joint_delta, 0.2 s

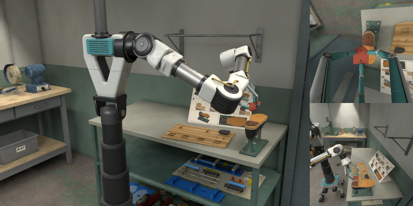R joints -19 60 34 116 -135 91 132, 439 -578 1073, 39 -35 -85, 64 77 -3, 46, tips 0 -28 199, 24 14 199, -27 16 199. Torso joints 507. Base. Camera -1046 -806 1501, 85 46 -27, 47 -88 -3

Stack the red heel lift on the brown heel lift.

R573539427391591530469485t500512497i484491495m516491496
